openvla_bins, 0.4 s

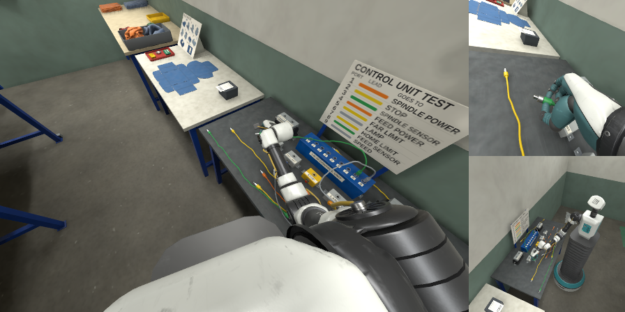R 143 -114 846, -24 40 88, 11 -89 44, 3, tips 18 34 106, 19 58 108, 7 45 63, -10 42 56, -22 42 51. Base. Head -18 55. Camera 730, 0 -57 -82

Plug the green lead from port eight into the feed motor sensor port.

136 103 105 155 137 79 0 128 128 128 128 128 128 128 128 128 128 128 128 128 128 128 128 128 128 128 128
